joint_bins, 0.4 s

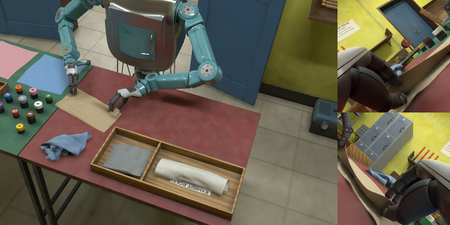R joints -3 48 -22 124 -21 -12 57, 472 -185 785, 60 32 -73, 65 34 68, 14, tips 15 33 125, 21 62 126, 4 61 125. L joints 73 41 -109 118 138 53 -72, 502 39 786, 56 -37 -74, -62 41 -67, 14, tips 15 -33 124, 21 -62 125, 4 -62 125. Torso joints 209. Base. Camera 1621 640 2025, -68 -20 -70, -34 94 6

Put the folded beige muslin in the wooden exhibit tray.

125 132 130 131 128 128 128 37 128 128 128 128 128 128 128 128 128 127 130 127 131 126 127 128 38 128 128 128 128 128 128 128 128 128 128 128 128 128
